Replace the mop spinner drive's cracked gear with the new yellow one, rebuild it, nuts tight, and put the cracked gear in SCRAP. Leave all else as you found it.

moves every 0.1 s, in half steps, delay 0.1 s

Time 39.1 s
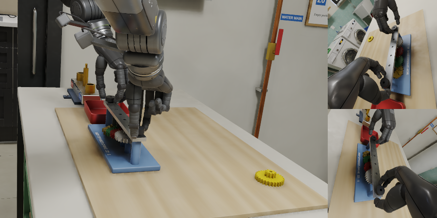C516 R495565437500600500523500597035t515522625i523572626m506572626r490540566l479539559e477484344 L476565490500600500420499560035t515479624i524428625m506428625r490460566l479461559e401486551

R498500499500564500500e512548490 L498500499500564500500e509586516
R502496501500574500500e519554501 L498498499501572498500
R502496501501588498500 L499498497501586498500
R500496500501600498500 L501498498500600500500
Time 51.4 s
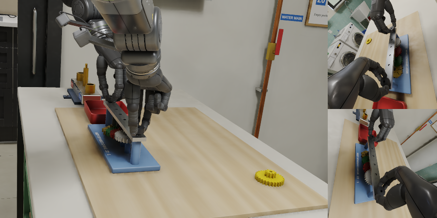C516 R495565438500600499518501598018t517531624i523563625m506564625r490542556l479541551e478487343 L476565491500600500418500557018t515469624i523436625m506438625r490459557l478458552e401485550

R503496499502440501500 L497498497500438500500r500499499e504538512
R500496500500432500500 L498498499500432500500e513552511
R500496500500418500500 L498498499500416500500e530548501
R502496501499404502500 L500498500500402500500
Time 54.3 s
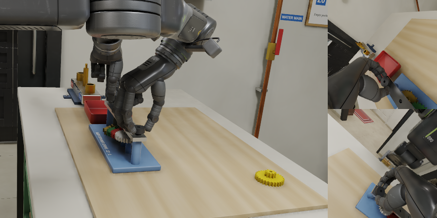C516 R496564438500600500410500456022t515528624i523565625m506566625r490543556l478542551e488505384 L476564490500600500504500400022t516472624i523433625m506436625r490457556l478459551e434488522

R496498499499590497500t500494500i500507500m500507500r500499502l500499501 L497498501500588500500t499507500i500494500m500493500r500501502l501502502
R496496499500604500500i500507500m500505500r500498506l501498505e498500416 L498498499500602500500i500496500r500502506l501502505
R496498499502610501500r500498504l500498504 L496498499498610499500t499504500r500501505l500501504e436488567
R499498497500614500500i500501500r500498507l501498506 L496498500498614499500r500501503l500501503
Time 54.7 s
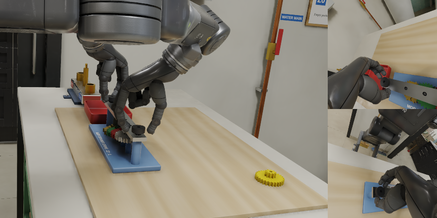C516 R496565438500600499402500520034t515523624i523572625m506572625r490542559l479540553e488505372 L476565491500600500443500418034t515478624i523428625m506429625r490459560l479460554e427484530

R498496499500614500500e478486400 L496496500500614500500r500502504l500500502e418504576
R498496499500614500500r500499505l501500504 L497498501500612500500
R498496499503604499500l500500502e471468420 L497498501500604500500l501500502e426506553
R496498499503596499500 L499498504498598499500r500500502
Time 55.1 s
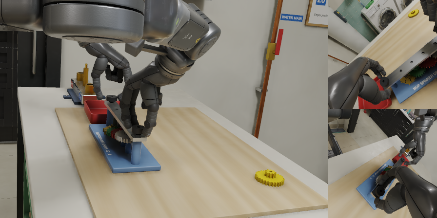C516 R496564438500600499447501585035t515522624i523572625m506572625r490540565l479539559e484502352 L475565490499600501401499484035t515479624i523428625m506428625r490461564l478461557e411484545

R496498499503582499500 L499496502498582499500l500500502e458490520
R497498501502566501500 L499498502498566499500r500499501l500500502e480476501
R498498499500560500500 L501498503498558499500r500499501
R498498499500556500500 L504498501500556500500e495514509
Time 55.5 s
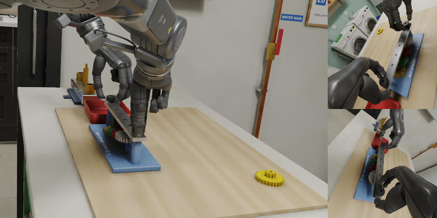C516 R496565438500600500499500600035t515522624i523572625m506572625r490540566l479539559e479494343 L475565491500600501408499540035t515479624i523428625m506428625r490460566l478461559e402482549

R496498500500554500500 L502496501500554500500e493556525
R496498500500554500500e495474509 L497498501500556500500e493580529
R496496500498560499500e503516497 L497498501498560499500e500592528
R498498499500564500500e512546496 L496498499498564499500
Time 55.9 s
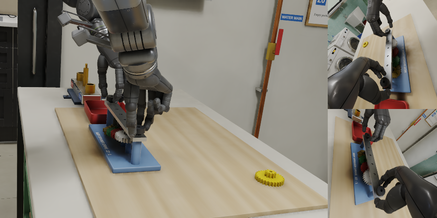C516 R495565438500600499537501593035t515522624i523572625m506572625r490540566l479539559e477485344 L476564491500600500430499572035t515479624i523428625m506428625r490460566l479461560e401491553

R502498501501574498500e519552505 L498498499500572500500
R502496501501590498500 L500498500501588498500
R500498500500602500500 L500500500500602500500
R499496502500610500500 L498498499500610500500
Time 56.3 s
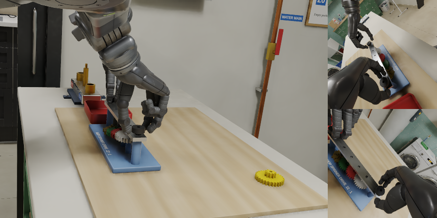C516 R495565438500600500581501558035t515522624i523572625m506572625r490540566l479539559e481493346 L476564491500600500479500598035t515479624i523428625m506428625r490460566l479461560e406503553

R497498501501614498500e529492609 L498498499500614500500e584522442
R497498501498616499500e520484617 L498498499501616498500
R498498499498614499500e510490613 L499498497501614498500e580492426
R498498499498612499500e505500605 L499498497502612501500
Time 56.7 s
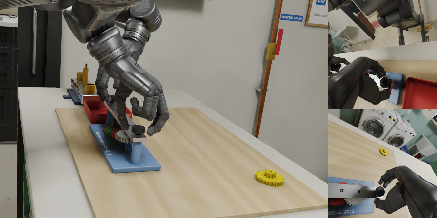C516 R496565438500600501598500481035t515522624i523572625m506572625r490540566l479539559e486492366 L476565491500600499556501583035t515479624i523428625m506428625r490460566l479461560e422509542

R496498500498604499500e498492589 L498496499503604499500
R496500500497594501500e490476577 L498498499503594499500
R497496501500568500500e488474553 L498498499503568499500e528484459
R498496499500534500500 L498498499502534501500
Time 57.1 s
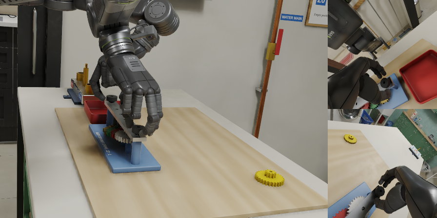C516 R495565438500600500563500422035t515522624i523572625m506572625r490540566l479539559e486490384 L476564491500600499596500527035t515479624i523428625m506428625r490460566l479461560e433507529

hold
hold
hold
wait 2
R498500499 L500500500
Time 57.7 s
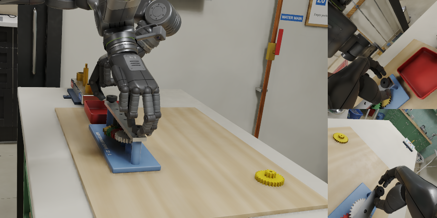C516 R495564438500600500556500417035t515522624i523572625m506572625r490540566l479539559e485488387 L476564491500600500598500519035t515479624i523428625m506428625r490460566l479461560e435505526

hold
R498500499
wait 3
Rt500504500i500496500m500495500 Lt500495500i500504500m500505500
R498498499500498500500 L498498499503498499500
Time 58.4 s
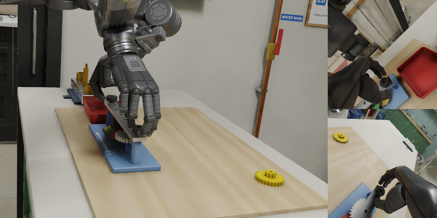C516 R495565438500600500556500417035t515522624i523572625m506572625r490540566l479539559e485489387 L476565491500600500598500519035t515479624i523428625m506428625r490460566l479461560e435505526

R500498500500496500500i500496500m500495500 L498496499503496499500i500504500m500505500
Rt500503500i500496500m500495500 L498496499500496500500t500496500i500504500m500505500
R498496499500496500500t500503500i500496500m500495500 Lt500496500i500504500m500505500
R498496499500492500500t500503500i500496500m500495500 L498500499500492500500t500496500i500504500m500505500
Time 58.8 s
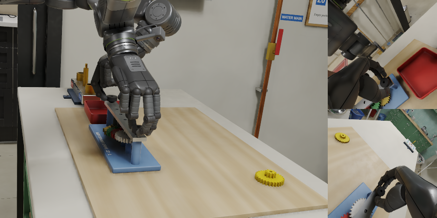C516 R496565438500600500558500418026t515526624i523567625m506566625r490540566l479539559e485489387 L476564491500600500598500521025t515474624i523433625m506434625r490460566l479461560e435505526

R498498499500466500500t500503500i500496500m500500499 L498498499500466500500t500501500i500504500m500500499e490502515
R498498499500436500500t500499500i500495500m500501499 L498498499500436500500t500497499i500501500m500503499
R496498499501412498500t500503499i500499499m500497499e498480444 L497498501501410498500t501488497i500504499m500506498r500500498l500500498e461502552
R496498499502398501500t501511497i499495498m500493498r500501498l500500499 L498498499501396498500t502484496i499506498m499509497r500500497l501500497
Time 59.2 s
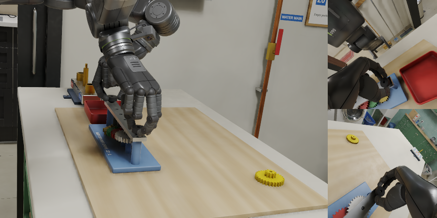C516 R496565438500600499576500435022t515527624i524564626m506565625r490540566l479539559e485487383 L476564491500600501590500543022t515473624i524436626m507435625r490460566l479461560e433506530

R496498499500388500500t502518495i499492497m500489497r500500497l501500497e493486407 L497498501498388499500t502485496i499507498e432494571
R496498499500386500500t501520494i499490497m500489496 L497498501498386499500t502484495i499508497m499511495r500500497l501499497
R496496499500386500500r500500497l501501497e483504388 L497498501501386498500t501482494i499509497r500500497e417484565
R498498499502388501500r500500497l501501497 L498498499501388498500t501481494m500512495l500500498
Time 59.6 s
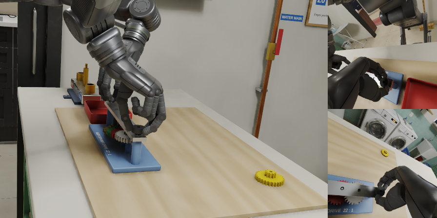C516 R496565438500600499600500506018t516530624i524563625m506563625r490540563l479539557e484485365 L476564491500600501534499594018t515470624i524437625m506436625r490460563l479461556e419505544

R498498499502394501500t500518494r500500497e475508409 L498498499499396497500r500500497l500500498e426470542
R498498499502404501500m500489495r500500497l500500498 L497498501498404499500l500500498
R498498499500418500500 L497496501498418499500t501483495i498507498m499510496r500499497l500499498
R498498499500430500500r500501497l500500498 L498498499498430499500t501486496i498505498m499509497l500499498e474444501
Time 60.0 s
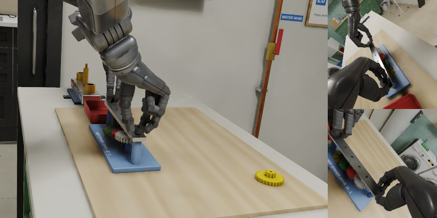C516 R496565438500600499569500572018t516530624i524563625m506563625r491540560l479540554e479486347 L476564491500600501461499592018t515470624i524438625m507436625r490460560l479460554e405499553

R498498499499438502500 L498498499501438498500t502484495i498507498m499510496r500499498
R498498499501444503500e500516489 L498498499503442499500t501487496i499505498m500508497e501420475
R498498499502448501500r499501499l500501499e506544483 L497498501500446500500r499499499l500499499
R498496499500446500500e512568481 L496498500499446502500r499499499e502462484
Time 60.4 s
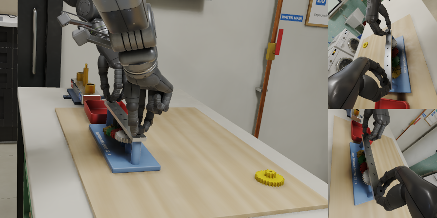C516 R496565438500600499529501596018t515530624i524563625m506563625r491541557l479540552e478486344 L476564491500600501424500565018t515470624i523437625m506436625r491459557l479459552e401486551

R498496499500442500500e514578490 L496498499499442502500e500514506
R498498499500438500500r500501499l500501499 L496498500500436500500i499507498m499510496r500499499e506538511
R498498499500428500500 L497498501501426498500t502484495i499508498m499512495e515544510
R498498499500414500500 L498498499501412498500t502482494i499509497m499513494
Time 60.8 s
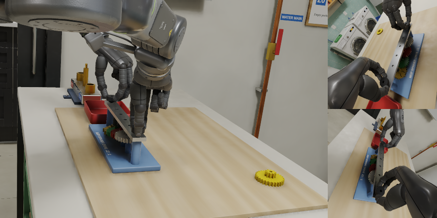C516 R496565438500600500489500599018t516530624i524563625m506563625r490542557l478541551e480500342 L476564491499600500405499530018t514469624i523437625m506435625r490458556l478458551e402485550

R500498500500400500500 L498498499500400500500m500513495
R500498500501390498500 L498498499500390500500t501484495i499508498m500511496r500499500
R498496499501386498500e527514598 L498498499500386500500t501482494i498509497m499512495e584498436
R498496499500384500500 L498498499500382500500t501484495i498508498
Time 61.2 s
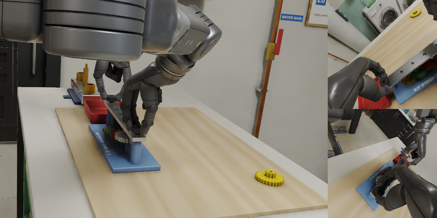C516 R496565438500600500429500571017t516530624i524563625m506563625r490542556l478542551e485507354 L476564491500600500407500464018t515469624i524437625m507436625r490457556l478458551e413489545

R500498500498384499500e514492608 L498498499502384501500t501482494e579496421
R498498499498386499500 L496496500502386501500t501484495i499507498m500511496e565496426
R498496499499394497500 L496496500502394501500t500486496i499506498m500510496
R498496499499406497500e496488571 L496498500500406500500t500488497m500509497e536498445
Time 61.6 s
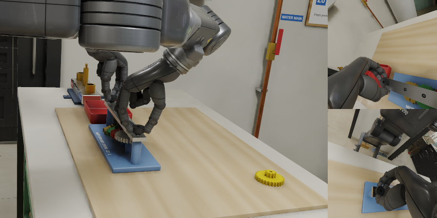C516 R496565438500600500400500497017t516530624i524563625m506563625r490542556l478542551e489507375 L476564490500600500463500407018t515470624i523437625m506436625r490457556l478458551e429488530

R498496499498430499500e495480552 L498498499500432500500t500486496m500510496
R498496499498464499500 L496496499500464500500t500487496m500509496
R498498499500488500500
Li500505498
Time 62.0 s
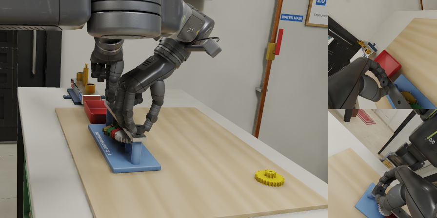C516 R496565438500600500414500449018t516530624i524563625m506563625r490542556l478542551e488505385 L476564490500600500513500401018t515470624i523437625m506436625r490457556l478458551e434488522

Li500505499m500509497
Rt500514496i498493498m500491496r500501500 Lt500490497i500504499m500507497
R498496499500502500500t500506499i499497500m500496499 Lt500496499i499501500m500503499
R498498499500504500500t500499500i500501500m500501500r500499500 L496498500501502498500t500501500i499500500m499500500
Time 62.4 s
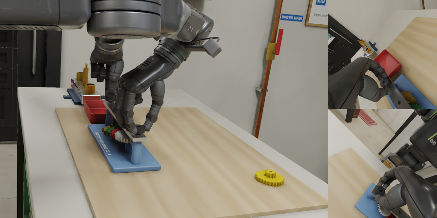C516 R496565438500600500415500448018t516530624i524563625m506563625r490543556l478542551e488505385 L476564490500600500513500401019t515470624i524437625m507436625r490457556l478458551e434488522

R500498500500508500500t500499500i500501500m500501500r500499500 L496498500501508498500t500501500i499499500m500499500
R498498499500514500500t500499500i500502500m500502500 L496498499500514500500t500502500i500498500m500498500e496488500
R498498499501536498500t500498500i500502500m500502500 L498498499499538502500t499502500i500497500m500497500
R498498499501564498500t500495500i500505500m500505500r500500501l500500501e503502458 L498498499500564500500t499505500i500495500m500494500r500501501l500500501
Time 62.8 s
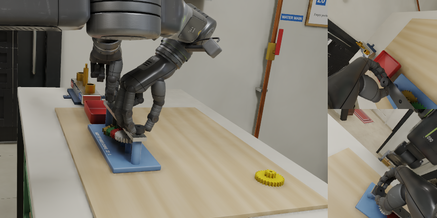C516 R496564438500600500410500455022t515528624i524565626m506566626r490542556l478542551e488505384 L476564490500600500505500400023t515473624i523435625m506434626r490457556l478458551e434487522

R498498499500588500500t500494500i500507500m500506500r500500503l501497503 L497498501500586500500t500505500i500494500r500502503l500502504
R498496499500600500500i499505500r500499503l501498505e498500420 L496498500500600500500r500503504l500501503e451482554
R496498499500610500500r500499507l500499503 L496496500500610500500r500502506l501502505
R496498499500614500500l500500502e485490398 L496498500500614500500l500500503e427496573
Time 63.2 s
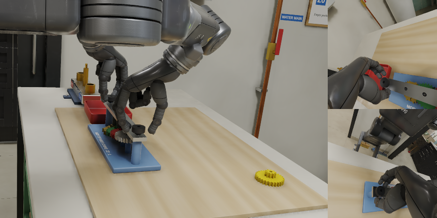C516 R496564438500600499402501518034t515522624i524572626m506571626r490541559l479539554e489506372 L476564490499600500444500417034t515478624i523429625m506429626r490459560l478460554e427484530

R496498499502614501500l500500503 L497498501500614500500r500501503l500500503
R498496499503614499500r500500502e473478402 L497498501498612499500r500500502l500500502e415508570
R498498499503606499500r500500502l500500503 L497498501498604499500r500500502
R498496499501598498500e470460437 L497498501498600499500e436500540
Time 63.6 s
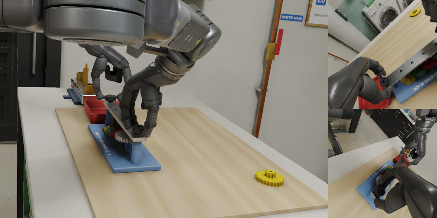C516 R496565438500600499445501584035t515522624i524572626m506572626r490541564l478539557e485503352 L475564490499600500402499482034t515478624i523428625m506429626r490460564l478460558e411484544

R496496499502582501500l500500502 L499498504498584499500r500500502l501500501
R496496500502568501500 L501496503498568499500e477480504
R497498501502560501500e484438498 L501498503500560500500
R498498499500556500500 L502498501500556500500l500501501e493508508
